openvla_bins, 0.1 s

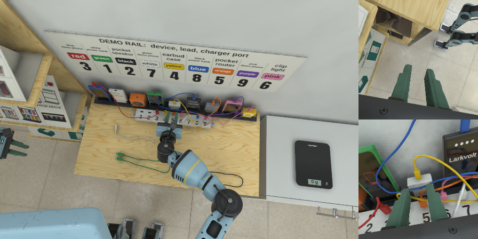R -32 -22 1077, 11 -74 66, 99 12 -4, 26. L -641 128 951, 35 39 85, 1 91 -42, 22. Base. Camera 1123, 0 -30 -95

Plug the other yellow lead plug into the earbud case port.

128 136 122 127 122 132 61 149 134 124 121 117 113 52 128 128 128
